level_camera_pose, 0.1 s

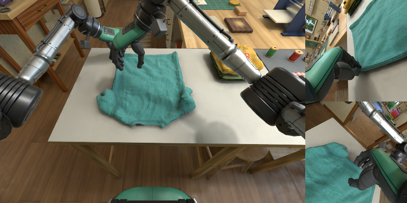R -74 302 372, 2 100 6, -100 3 -6, 44, tips 15 17 124, 21 77 125, 4 77 125, -12 76 122, -28 78 109. L -146 389 560, 3 96 27, -98 9 -19, 0, tips 15 -43 124, 21 -53 126, 3 -48 126, -13 -47 122, -28 -49 109. Base. Head 0 46. Camera 1280, 0 80 60, 100 0 0
R481576343502600506400503494044t500500500i500500500m500500500r500500500l500500500 L463597390503596527402509481000t500500500i500500500m500500500r500500500l500500500 B500500500 E500500

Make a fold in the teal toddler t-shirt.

R473576337503600504400503491044 Lt506459474i497526487m503513493
